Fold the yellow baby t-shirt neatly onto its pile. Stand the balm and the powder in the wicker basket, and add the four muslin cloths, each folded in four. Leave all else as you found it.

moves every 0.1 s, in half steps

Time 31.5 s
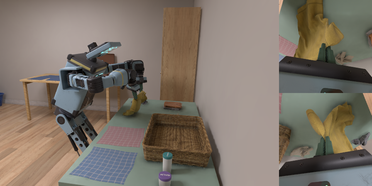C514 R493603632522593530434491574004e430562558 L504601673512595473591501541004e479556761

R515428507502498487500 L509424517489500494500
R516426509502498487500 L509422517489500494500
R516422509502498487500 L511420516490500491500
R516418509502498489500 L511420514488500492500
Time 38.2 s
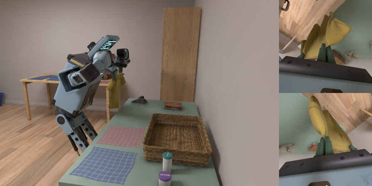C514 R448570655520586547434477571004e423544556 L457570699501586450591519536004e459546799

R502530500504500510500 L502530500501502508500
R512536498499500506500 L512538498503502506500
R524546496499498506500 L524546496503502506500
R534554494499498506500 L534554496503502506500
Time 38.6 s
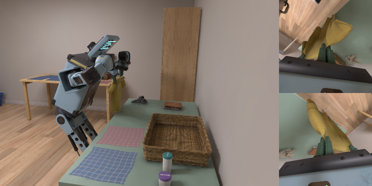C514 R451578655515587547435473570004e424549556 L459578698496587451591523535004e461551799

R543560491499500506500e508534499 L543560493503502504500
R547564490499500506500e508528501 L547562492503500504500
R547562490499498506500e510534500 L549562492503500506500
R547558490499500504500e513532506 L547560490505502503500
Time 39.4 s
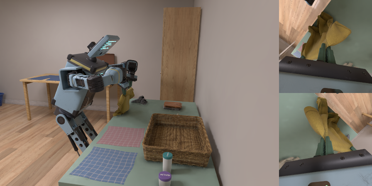C514 R470602651508590542437472573004e431562559 L479603695492590458591525534004e467563792

R553548489492506503500 L551548491510504496500e519506468
R553548487492506501500 L553548489509504494500
R553546489490504502500 L553548489509502494500
R553548489490504504500 L555546489510502496500
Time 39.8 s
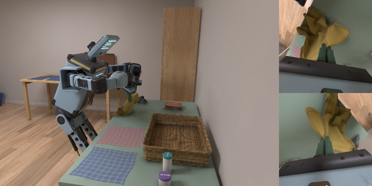C514 R482613649507593536440475576004e436565563 L490613693493593464592520534004e471566785

R555544489490506504500 L555544489508502497500
R555546489490506504500 L555546489508504497500
R557542488490504502500 L555544491510504496500
R555542489492504501500 L555542491510502496500
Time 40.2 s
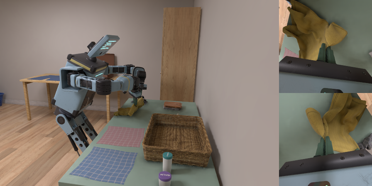C514 R494623646506595529444479580004e441569570 L502623690494595471593516532004e475570777

R553542489492506501500e526508532 L555542489509502494500e515506457
R551540489490506502500 L553542489510504496500
R551538489486508502500 L551538489508504499500
R551536489485508505500 L549538492508506501500
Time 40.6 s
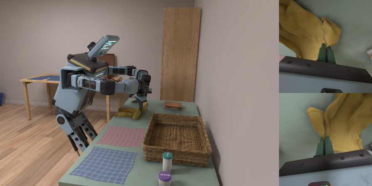C514 R505632644505597522447483583004e447571578 L513632688494597477594513531004e478572767

R551536489485510505500 L549538492509506503500
R549536490484510503500 L549536492509506503500
R549536490484510503500 L549534490509506503500
R549532492484510503500 L549532490509506503500
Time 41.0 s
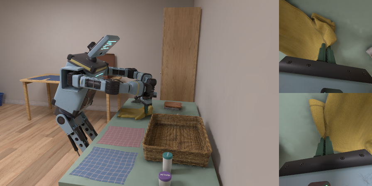C514 R515640642502599511454491588004e453574589 L523639686490598483595514527004e480576754

R549530492482510503500 L551532489507506503500
R545528490484508503500 L547532492507506503500
R527518493490506502500 L530518495506504501500
R510506496
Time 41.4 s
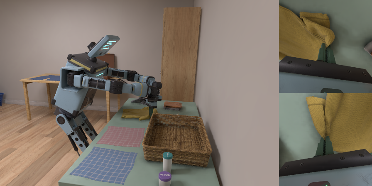C514 R524645641499600501459499591004e457576603 L532645685487598488596516524004e480580738

hold
hold
hold
hold
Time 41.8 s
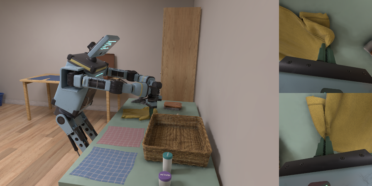C514 R524645641500600501459499591004e457576603 L532645685488599489596515524004e480579738

R500500500
R500500500500500500510 L500500500500500500510
R500500500500500500506 L500500500500500500506
hold
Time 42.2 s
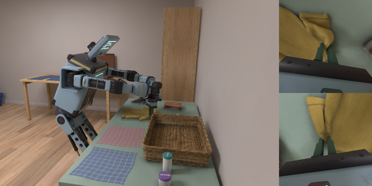C514 R524645640500600501459499591009e457576603 L532645685488599488596515524009e480579738

hold
R500500500500500500510 L500500500500500500510
hold
hold
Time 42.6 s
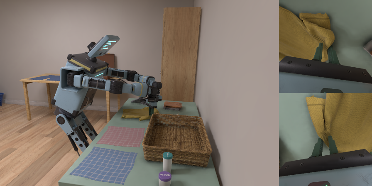C514 R524645640500600501459499591019e457576603 L532645685488599489596515524019e480579738

hold
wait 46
R500500500500500500509 L500500500500500500509
hold
hold
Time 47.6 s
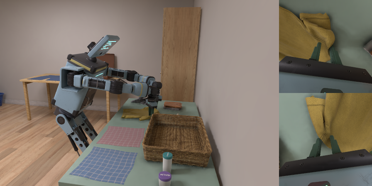C514 R524645640500600501459499591028e457576603 L532645685488599488596515524028e480579738

hold
R500498500 L500498500
R500488500 L500488502
R498474498 L501474504
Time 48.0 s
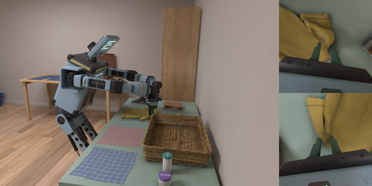C514 R524643640500600501459499591028e457576603 L532644685488599488596515524028e480579738

R497460496 L499460506
R497454494500502500503 L499454508500500500503e505470517
R492456491502508500500 L500458512500490500500e504470524
R488462490504514499500 L498464514500478500500
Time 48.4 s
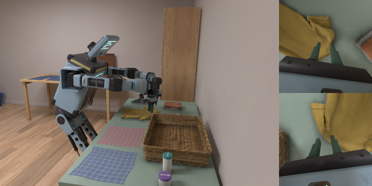C514 R523634639500600502463499593031e457571599 L532635687488599488595515529031e481573742

R483462485506518499500 L493466519500472500500
R477464482508518501504 L490466524500472500504
R467464475508518501500 L489468532502472498500
R463466472508518501503 L486470537502472498503
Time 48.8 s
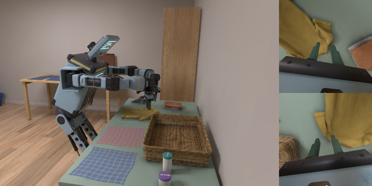C514 R517626635501600507476494597038e453567589 L530628693493599487587513548038e481570753

R458466467506518501500 L483470542500472500500
R451466464506518501500 L481472546500472500500
R447466460508518501500e456480431 L480474550502474500500
R447472460508518501500 L478476550502476500500e484478562
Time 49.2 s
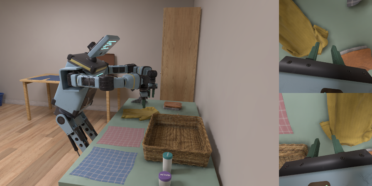C514 R507619626503599512489488599038e445563574 L526622703497599486575512565038e479566767

R465482474 L485486533500484500500
R488494490502504502503 L496494511500494500503
hold
hold
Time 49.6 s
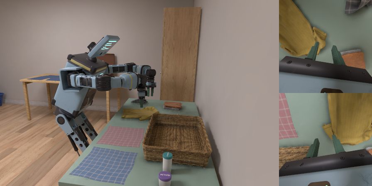C514 R504618624503599514493487599041e441562569 L525621705497599486572512569041e477564772

hold
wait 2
L500500500
R500500500
R500500502498502500500 L498500500500498500500
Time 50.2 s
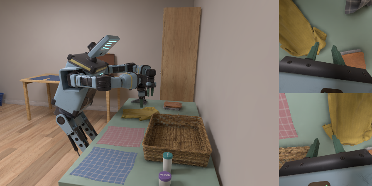C514 R504618624503599513493487599041e441562569 L525620705497599486572512569041e477564772

R497500507498514500500 L494500499500488502500
R495502509498528502500 L489502496502476502500
R496504511498534502500 L489502494504472501500
R496504511498534502500 L489504494502470502500
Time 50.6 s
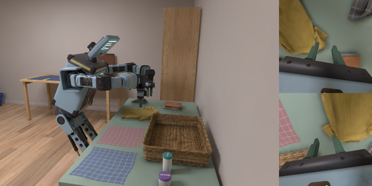C514 R503618626504599511513488599041e441562570 L523621704498599488559511580041e477564772

R496506511498534502500 L487504494502470502500
R494506511498534502497 L487506494502470502497
R494508511498534502500 L489508494502470502497
R496510511498534502500 L491510495502470502500
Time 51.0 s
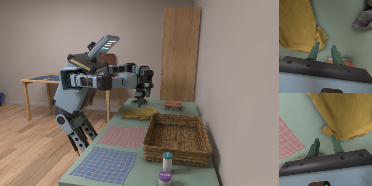C514 R502620628505599509537490592038e442562571 L520622703500599489539510591038e477564772

R497514509496534503500 L489510496504472501500e500494498
R497514509496534503500 L489512496504472501500e501494494
R495514509498534502500 L491512495502470502500e501498496
R495516507498534502500 L491514495502470502500
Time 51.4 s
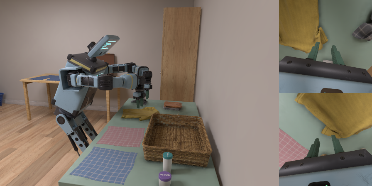C514 R501623630504600506560492580038e443562572 L518625702501600492518508598038e477563772

R495518507498534502500 L491516497502470502500
R497516507498534502500e503498506 L493514497502472502500
R497520505498534502500 L493516497503472504500
R499518504498536502500 L493516497502470502500
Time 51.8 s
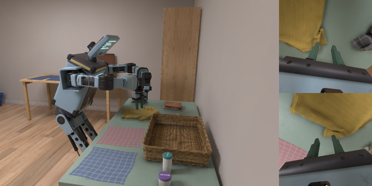C514 R500627631504600504578494562038e444563574 L517628702501600494497506600038e477564770

R497522505498536502500 L494520499504470501500
R497520505496534503500 L496520499504470501500
R497520505496534503500 L496520499502470502500
R498522502498534502500 L496520499502472502500
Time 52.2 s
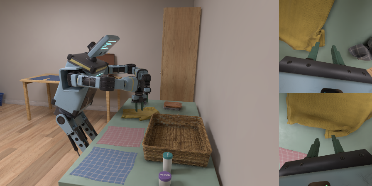C514 R500631632502600501592497539038e446564575 L516632701501600497474503597038e478566769

R498524500498534502500 L496520499502472502500
R500524500498534502497 L498520498502470502500
R500522502498534502500 L498522500502470502500e503502491
R498524502498532502500 L498524500502472502500
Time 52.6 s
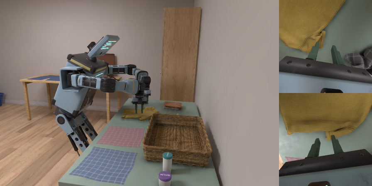C514 R500636633500600500599500515035e447567577 L515637701500600499454501589038e478568768

R498530500498520502500 L500528500502484502500
R500538498 L500536500
R500538498 L500538500500500500500
R500536500e503510506 L500536500
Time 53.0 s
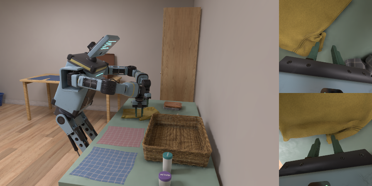C514 R500644632499600499600501509035e447571578 L515645701500600500450500586038e479571766

R500528502e503506506 L500528500
R500518500 L500520500
R500512500 L500512500
R500508500 L500508500
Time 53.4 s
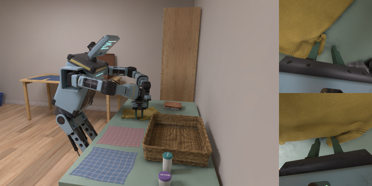C514 R500648633500600499600500509035e448572579 L515648701500600500450500586038e479574766

R500504500
hold
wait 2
R500502500 L500502500
R500504500 L500504500
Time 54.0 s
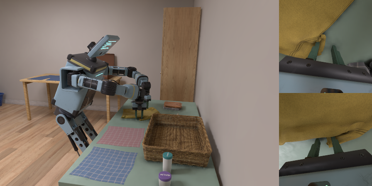C514 R500648633500600499600500509035e448573579 L515649701500600500450500586038e479574766

R500506500 L500506500
R500508500 L500508500
R500508500 L500508500
R500510500500500500500
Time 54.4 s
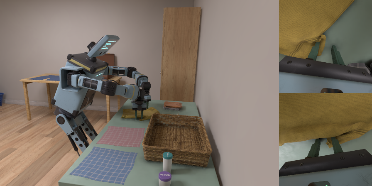C514 R500649633500600499600500509035e448573579 L515649701500600500450500586038e478574765

R500508500500500500492 L500508500500500500489
hold
hold
hold
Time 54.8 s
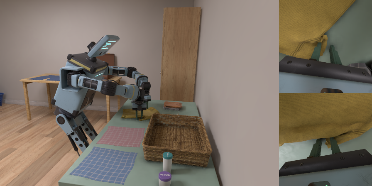C514 R500649633501600499600499509027e448573579 L515649701501600499450501586027e478574766

R498508498500500502491 L498508502502500502491
R498506498
hold
hold
R498508500500500502491 L499506504502500502491
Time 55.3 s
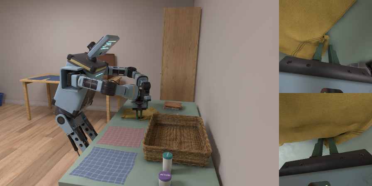C514 R500649633501600500600499509019e448573579 L515649701501600499450501587018e479574765

hold
L498508502
hold
R498506498500500502495 L498508502500500502495
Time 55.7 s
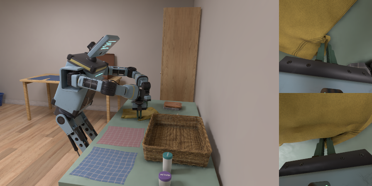C514 R500649633501600500600499509010e448573579 L515649701501600500450501587009e479574765

R498506498500500502495
R498508500
hold
hold
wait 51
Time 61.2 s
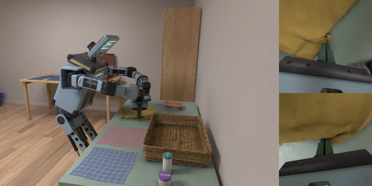C514 R500649633501600500600499509003e448573579 L515649701500600499450501587002e478574766

R501494494500486502500 L503496506502502500500
R504484489500472502500 L506486509502504502500
R508478488500468502500 L508478511502506502500
R509476490500468502500 L508478509500506500500
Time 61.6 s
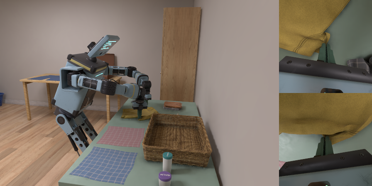C514 R501646631499600500596501527003e447572578 L516646703500600501453499588002e478573766

R510480490504468499500 L507482507498508500500
R510486490506470497500 L507486507494508501500
R508488488506470497500 L509486505492508501500
R509488490506470497500 L507488507492510499500
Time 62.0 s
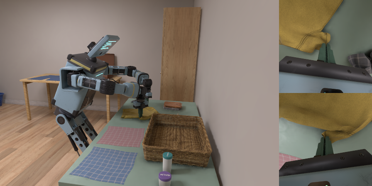C514 R503642628501600503587498549003e446571576 L518643704499600496458503591002e478572769

R511490492508470497500 L507488507492510499500
R510490490508470497500 L507488505492508501500
R510492488505470495500 L507490503492508501500
R510492490505472495500 L507492505492508501500
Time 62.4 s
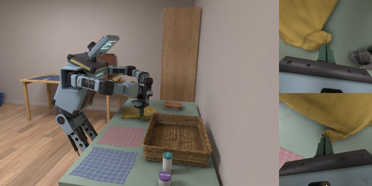C514 R505640626503600508574492567003e444571574 L519640705499600490464509593002e477572772

R511492492506472497500 L507492505492508501500
R510494490506470497500 L507492505492508501500
R510496490506470497500 L507496505492508499500
R512496490506470497500 L507496505492508499500
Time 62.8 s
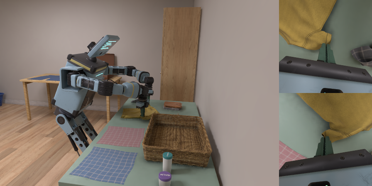C514 R508639624503599513557488581003e443571572 L521639706498599484470514594002e476572774

R513496492508470497500 L507496503492510501500
R510498490506472497500 L507498503492508501500
R505500493504484497500 L504500501496504501500
R502500500
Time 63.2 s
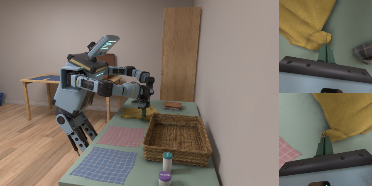C514 R509638623503599517544484588003e443572572 L522638707496598480474518595002e475573776

hold
R500500500500500500500
hold
R500504500 L500504500
R504516499496502501500 L502518502502500500500
R506530499494502501500 L504532501504498499500
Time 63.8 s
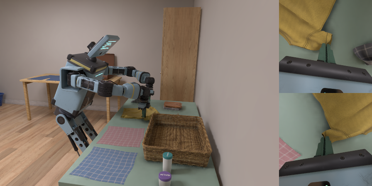C514 R510640623503599515544485588003e443573572 L522641707496598481474517595002e476574775

R506532499492502501500 L504536501506496499500e504508487
R505530495492504501500 L504532501506496499500e504504487
R504522497492504501500 L504522499506496499500
R502514498492504501500 L500516500506496499507
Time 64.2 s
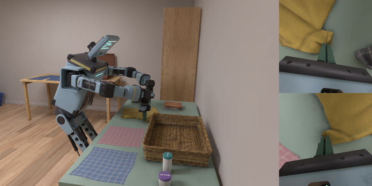C514 R511646622502600510547490588003e445575576 L523647707497599486471513595003e476576772

R502506498 L500508500
hold
hold
L500500500500500500509
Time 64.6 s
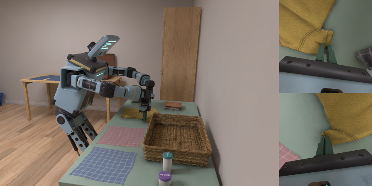C514 R511646622502600508547492588003e446575576 L523647707498599486471512595015e477576772

hold
L500500500500500500509
hold
L500498502
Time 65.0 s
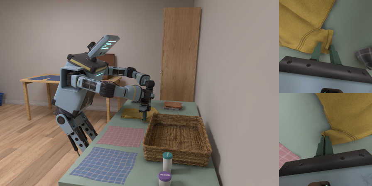C514 R511646622502600509547492588003e446575576 L523647707498599486471512595027e477576772

L501486504
L499470506
L497456507
L495452507500502500503
